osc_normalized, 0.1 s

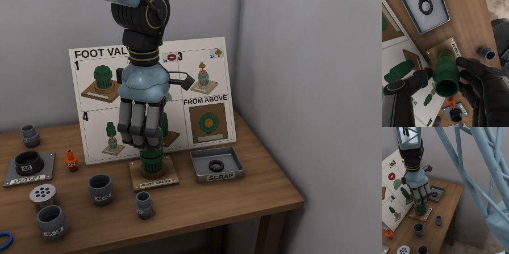R 582 213 127, 0 0 -100, -91 -41 0, 59, tips 0 -39 176, 30 30 177, 0 43 179, -30 30 177. Camera 163 -248 548, 65 53 -55, 63 -78 0

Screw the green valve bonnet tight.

[-0.001, 0.002, 0.003, 0.006, -0.001, 0.282, 0.00, 0.000, -0.010, 0.000, 0.000, 0.022, 0.001, 0.000, 0.008, 0.000, 0.000, 0.020, 0.001]
